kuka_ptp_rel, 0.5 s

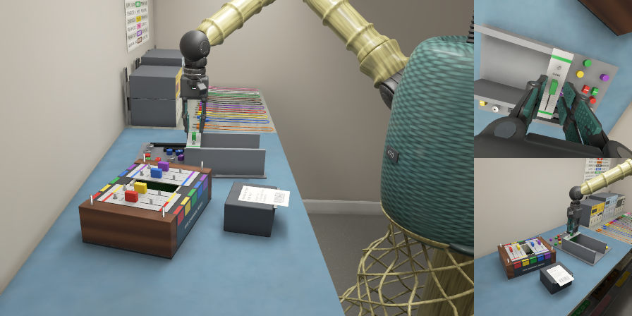R joints 142 38 31 109 -56 -62 -46, 702 -264 139, 1 0 -100, 100 -4 1, 30. Torso joints 572. Base. Camera 707 902 511, -11 -92 -38, -99 10 4

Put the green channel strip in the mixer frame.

PTP_REL {A1 -1.36, A2 -0.37, A3 -0.86, A4 0.48, A5 -1.06, A6 2.17, A7 0.57}
